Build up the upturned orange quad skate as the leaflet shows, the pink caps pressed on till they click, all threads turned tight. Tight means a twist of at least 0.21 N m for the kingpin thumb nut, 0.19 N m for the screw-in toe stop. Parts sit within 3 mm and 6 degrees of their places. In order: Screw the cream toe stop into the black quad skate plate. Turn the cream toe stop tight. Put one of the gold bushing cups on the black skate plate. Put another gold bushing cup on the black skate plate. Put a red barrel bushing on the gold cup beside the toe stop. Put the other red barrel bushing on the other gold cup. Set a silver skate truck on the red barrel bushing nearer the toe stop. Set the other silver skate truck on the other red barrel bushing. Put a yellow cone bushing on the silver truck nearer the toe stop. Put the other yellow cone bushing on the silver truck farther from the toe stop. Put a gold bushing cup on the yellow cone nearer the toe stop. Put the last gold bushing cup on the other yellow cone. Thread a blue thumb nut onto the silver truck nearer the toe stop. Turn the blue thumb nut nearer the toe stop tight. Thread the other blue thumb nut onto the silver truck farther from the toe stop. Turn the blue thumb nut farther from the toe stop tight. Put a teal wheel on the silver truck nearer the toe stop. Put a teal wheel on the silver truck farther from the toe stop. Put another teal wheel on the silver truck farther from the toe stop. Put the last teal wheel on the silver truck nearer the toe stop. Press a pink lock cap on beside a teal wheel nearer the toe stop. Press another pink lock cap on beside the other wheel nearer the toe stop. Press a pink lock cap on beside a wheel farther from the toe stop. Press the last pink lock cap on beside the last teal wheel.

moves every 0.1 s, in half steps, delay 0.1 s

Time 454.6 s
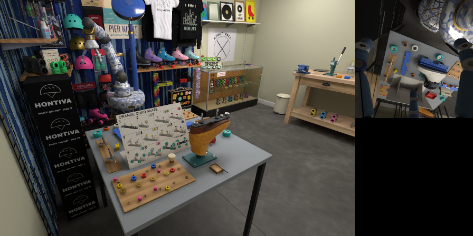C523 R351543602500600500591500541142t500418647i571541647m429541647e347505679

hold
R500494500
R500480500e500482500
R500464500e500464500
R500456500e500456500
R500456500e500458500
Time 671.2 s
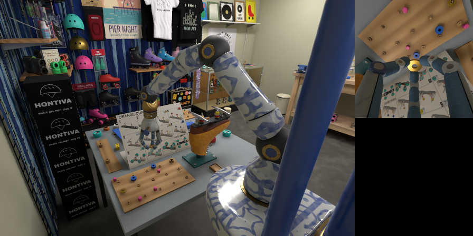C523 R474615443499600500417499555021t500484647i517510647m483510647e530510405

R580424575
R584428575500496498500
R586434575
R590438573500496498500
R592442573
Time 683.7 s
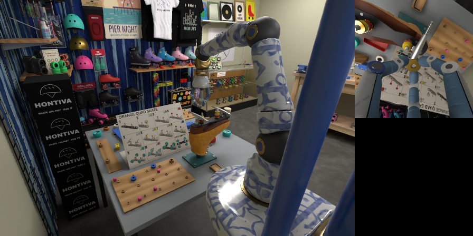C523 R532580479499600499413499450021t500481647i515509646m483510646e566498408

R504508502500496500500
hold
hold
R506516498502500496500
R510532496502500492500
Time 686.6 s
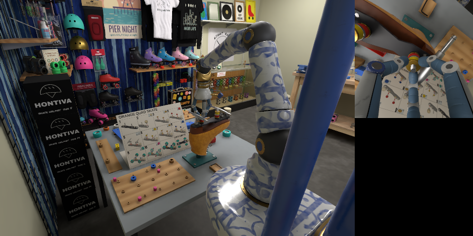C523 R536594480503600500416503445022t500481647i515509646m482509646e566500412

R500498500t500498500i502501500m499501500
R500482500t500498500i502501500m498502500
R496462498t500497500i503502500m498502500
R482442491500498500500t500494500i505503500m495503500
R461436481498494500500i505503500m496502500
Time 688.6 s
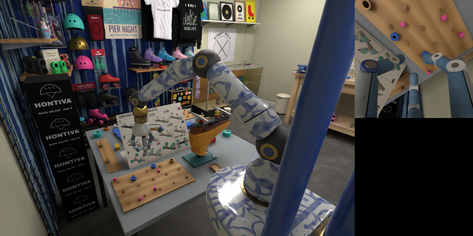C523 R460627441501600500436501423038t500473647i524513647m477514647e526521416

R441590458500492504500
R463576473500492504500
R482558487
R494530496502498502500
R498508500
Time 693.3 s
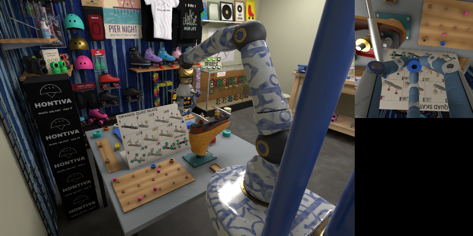C523 R515586473499600500401499489022t500482646i517510646m484510646e558500408

R608460567500536498500
R610466565500536498500
R610476565500538498500
R608492563500540500500
R590512551500538500500
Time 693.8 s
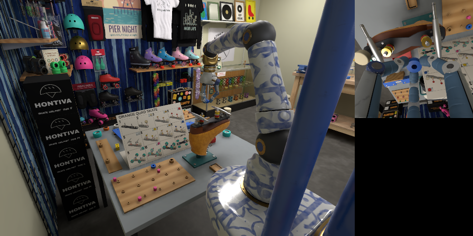C523 R545576489500600500403500524022t500482646i517510646m484510646e566500412

R555532530500528498500
R524534513502518498500
R508518506
hold
R500498500
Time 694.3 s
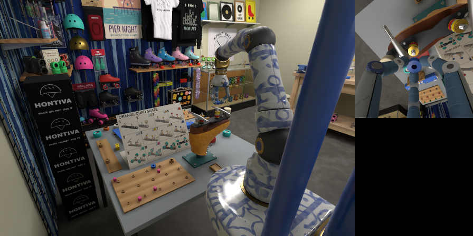C523 R559582497500600500411500545022t500482646i517510646m484510646e569504418

hold
hold
R502514490
R501526484
R502524488
R500518496
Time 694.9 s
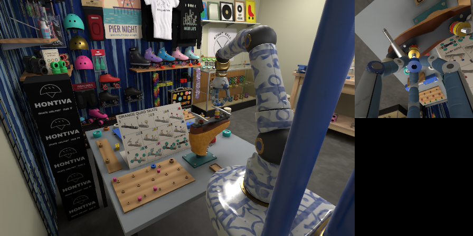C523 R559584495500600500411500545022t500482646i517510646m484510646e569503417

R500514502
R500512504
R500508504
R500506504
R500506500
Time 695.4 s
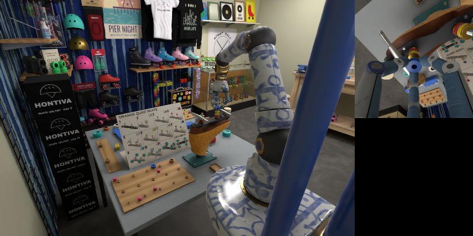C523 R559588495500600500411500545022t500482646i517510646m484510646e569504418

hold
R500502500
hold
Rm513492493
hold
Rt500513494i483491491m515490492
R500504500500504500500t500515493i481490489m517489490
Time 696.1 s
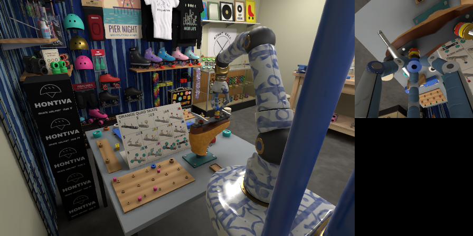C523 R559589495500600500411500545022t500482646i517510646m484510646e569504418

R500508498500506500500m518489490
R500508498
R500502500500508500500
R500502500498546500500
R500502500498590500500
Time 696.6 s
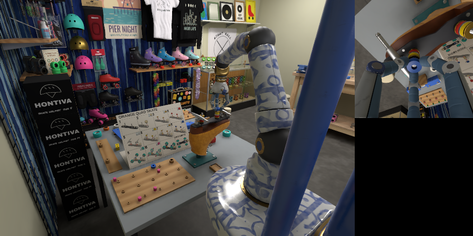C523 R559590495500600500413500549021t500482646i516510646m484510646e569504418

R500502498500610500500
R500502498500612500500
R500502498500614500500
R500502498498614500500
R500502498498614500500
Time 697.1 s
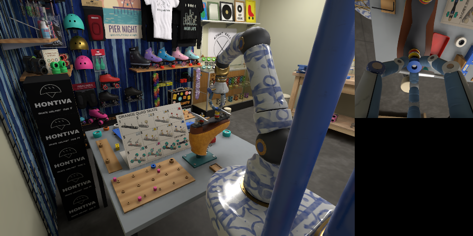C523 R559591495500600500489500599021t500482646i517510646m484510646e564504417

R500502500500614500500
R500502498500614498500
R500502498498614500500
R500502500500612500500
R500502498500614500500
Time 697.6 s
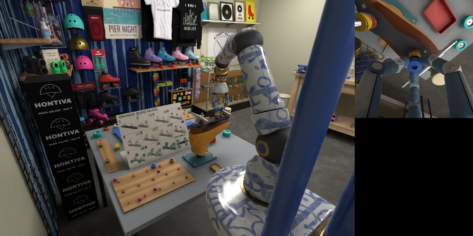C523 R559591495500600500582500558021t500483646i517510646m484510646e559505417

R500502498500614500500
R500502500498612500500
R500502500498612498500i480491490m516487490
R500502500498614498500
R498502498500614500500
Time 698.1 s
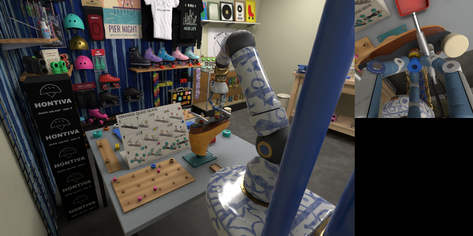C523 R559591495500600500590500457021t500482646i517509646m485510646e552507417

R500502498500614500500
R500502500500614498500
R498502500498606498500
R498502500500566500500
R498502498500524500500
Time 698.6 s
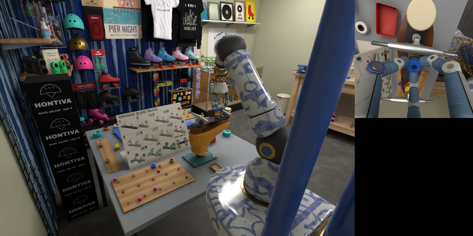C523 R559591495500600500508500400021t500482646i517510646m484509646e545509417

R498502498
hold
Rt500512495i485493493m513492493
R500502500500496500500t500504498i495497498m505497498
R500502500500494500500t500499500i501500500m499500500
Rt500499500i501501500m499500500
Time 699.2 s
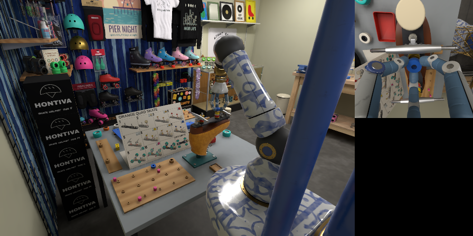C523 R559591495500600500498500400022t500482647i517510646m483509646e545510417

R500502500500490500500t500498500i501501500m499501500
R500498500500450500500t500498500i502501500m498501500
R500494500500408502500t500497500i503501500m497502500
R500494500500390502500i503501500
R502496500500388500500t500498500i501501500
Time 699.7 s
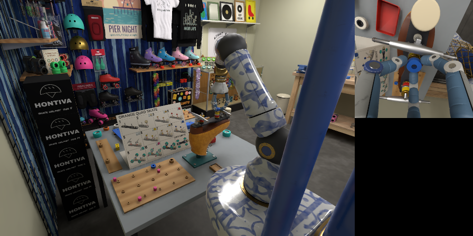C523 R559590495500600500535500406029t500478647i520511646m481511647e547508417

R500498498500386500500
R500500500500388500500
R502500500500388500500
R500500500500386500500
R500500500500386502500
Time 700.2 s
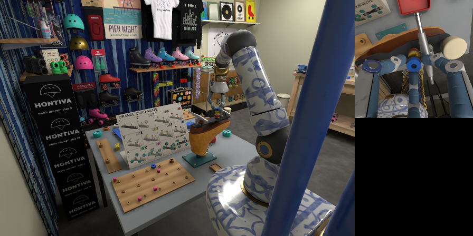C523 R559590495500600500599500485032t500476647i521512646m479512647e554506417

R500498500500388502500
R500498500500388502500
R500500500500388500500
R500500500500388500500
R500500500500388500500
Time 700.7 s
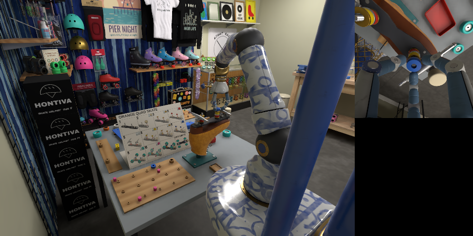C523 R559590495500600500561500579032t500476647i521512646m479512647e560505417

R500500500500386502500
R500500500500386502500
R502500500500388500500
R502500500500388500500
R500500500500386500500
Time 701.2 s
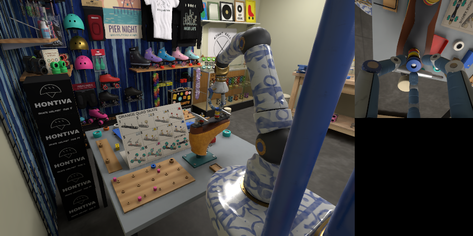C523 R559590495500600500461500592032t500476647i521512646m479512647e566504418

R500498500500386502500
R500498500500388502500
R500500500502388500500
R500500498502388500500
R500500498500386500500
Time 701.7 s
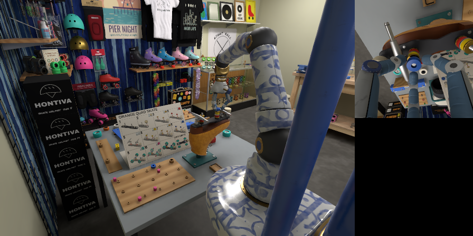C523 R559590495500600500400500510032t500476647i521512646m479512647e571504418

R500500500500386500500
R500500502500386500500
R500500500500386500500t500499500
R500500500500388502500
R500504500500388502500
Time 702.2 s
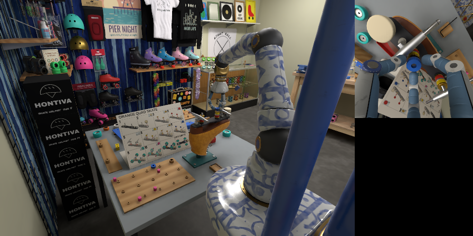C523 R559590495500600500444500417032t500476647i521512646m479512647e577505419

R500506500502396500500
R500504498500434500500
R500500498500476500500
R500500500
hold
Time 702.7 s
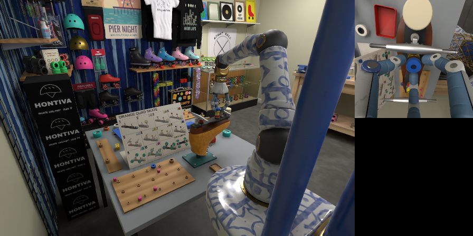C523 R559591495500600500512500401033t500475647i521512646m479512647e581506420

Rt500503500i498499500m503499500
R500500500500504500500t500505500i496498500m505498500
R500500500500506500500t500505500i496498500
Rt500505500i496497500m505497500
R500498500500510500500t500500499i496497500m500499500
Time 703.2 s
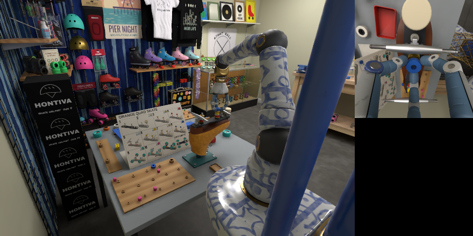C523 R559591495500600500510500400026t500479647i518511647m482511647e581506420

R500500500500548500500t500504498i496497498m505497497
R500500500500590500500t500510495i489494494m512493493
R500500500500608500500t500515493i483492490m519488489
R500500500500612500500t500515493i481491489m519488489
R500498500498614500500i481492490
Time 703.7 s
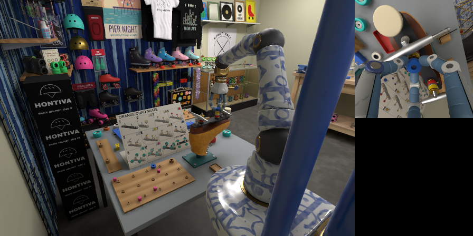C523 R559591495500600500446500416021t500481646i517509646m485510646e578505420

R500500500498614500500m517487489
R500500500500614500500
R500500498500614500500i481492489
R500500500498614500500
R500498500498612500500
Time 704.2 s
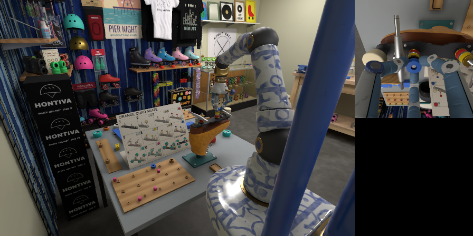C523 R559591495500600500400500507021t500481646i516509646m484510646e572504419

R500498500498612498500
R500500500500614498500t500514494i481492490
R500500500500614500500
R500498500500612500500i481493490
R500500500498614500500
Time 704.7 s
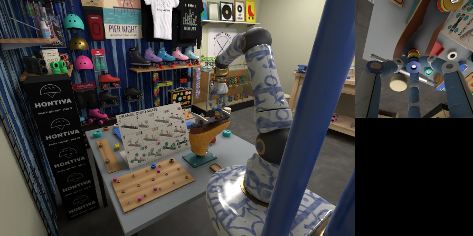C523 R559591495500600500458500591021t500481646i516509646m485510646e566504418

R500500498500614500500m516486490
R500500498500614500500
R500500500500612500500
R500500500498614500500
R500500500500614500500
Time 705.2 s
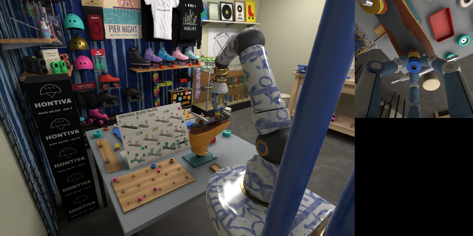C523 R559591495500600500558500581021t500481646i516509646m484510646e561505417

R500500500500614500500
R500500500500612500500
R500500500500612500500
R500500498500612500500
R500500498500614500500
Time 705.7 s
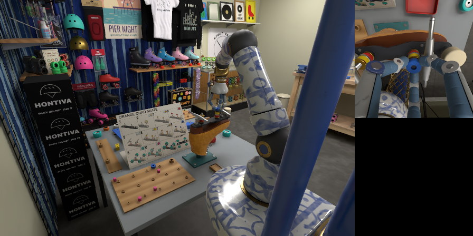C523 R559591495500600500599500488021t500482646i516508645m484510646e555506417

R500502500498614500500i480496490m517485489
R500502500498614500500
R500502500498614500500
R498502500500614498500
R498500500500606498500
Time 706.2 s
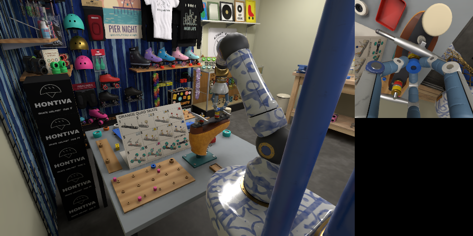C523 R559591495500600500538500407021t500481646i515510645m483509646e548508417

R498500500500566500500
R498500500500524500500
Ri483492491m519488489
hold
Rt500511495i487494493m515491492
R500500500500496500500t500504499i495498498m505497498
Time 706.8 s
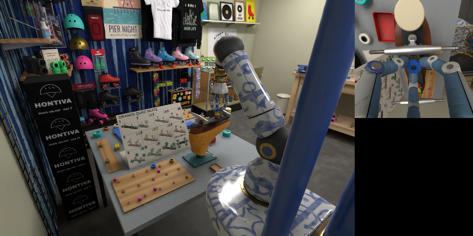C523 R559591495500600500497500400021t500481646i515510645m483509646e544510417

R500500500500492500500t500499500i500501500m499500500
Rt500499500i501501500m499500500
R498500500500490500500t500498500i501501500m499500500
R498496500500452500500t500498500i502501500m498501500
R500492500500410500500t500497499i502501499
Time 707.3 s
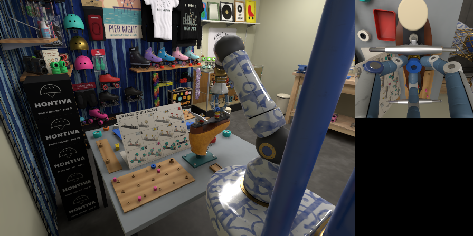C523 R559591495500600500507500400027t500479647i517512646m481509647e545510417

R502494500500390500500
R502498500500388500500t500499500
R500500500500388500500i501500501m499501500
R500498500500386500500t500499500i502500501
R500498500500386502500t500499500m499502499
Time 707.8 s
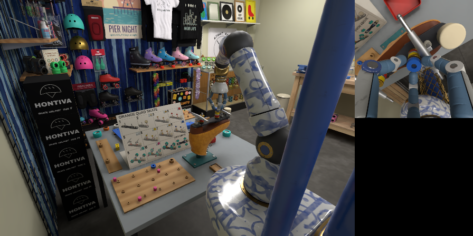C523 R559590495500600500589500454031t500476646i519513646m479511647e551507417

R500500500500388502500m500501500
R502500500500388500500m500501500
R500500500500386500500
R500500500500386502500
R500500500500388502500
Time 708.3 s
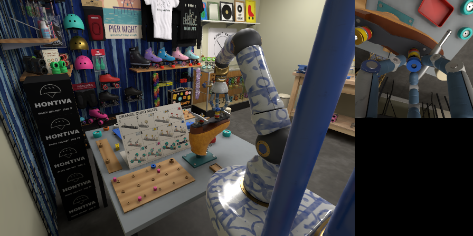C523 R559590495500600500583500556033t500476646i520513646m479512647e558505417

R500498500500388500500
R500498500500388500500
R500500502500388502500
R502500500500386502500
R502500500500386500500
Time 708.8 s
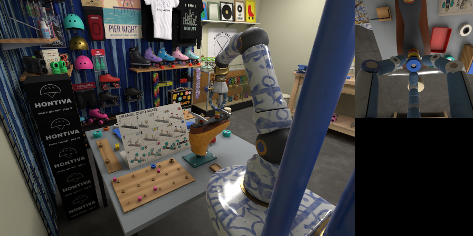C523 R559590495500600500491500600032t500476646i520513646m480511646e564504418

R500500500502388500500m499502500
R500502500500388500500
R500500500500386500500m499501500
R500500500500386502500
R500500500500386500500m500499500
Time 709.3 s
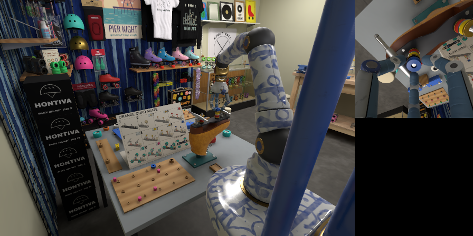C523 R559590495500600500409500540033t500476646i520513646m479513646e569504418

R500500500500388500500
R500500500500388500500t500499501
R502500500500388502500
R500500500500386502500t500498501
R500502502502386500500
